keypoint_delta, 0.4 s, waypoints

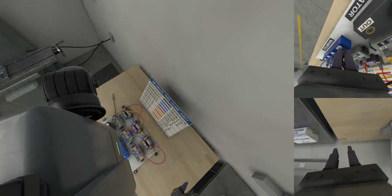R 233 748 -260, 63 73 26, -53 16 83, 31. L -253 893 -2, 44 87 -22, 45 0 89, 13. Base. Head 68 69. Camera 964, 0 93 36, 100 0 0

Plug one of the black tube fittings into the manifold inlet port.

R500500500498501500498501500 L500496498494500489506500511 B500500500 E495500
